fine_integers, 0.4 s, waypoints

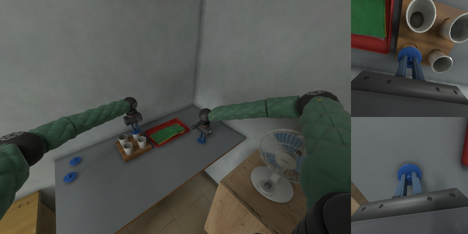R 749 -498 23, 0 1 -100, 97 23 0, 14. L 939 -65 100, 0 0 -100, -23 97 0, 14. Base. Camera 145 -39 743, 75 -31 -58, -38 -92 0
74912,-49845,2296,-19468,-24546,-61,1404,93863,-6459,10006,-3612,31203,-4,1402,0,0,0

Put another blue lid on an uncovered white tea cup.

74963,-49899,2107,-19432,-24659,127,997,93759,-6442,10397,-3634,31213,45,927,28,2,1
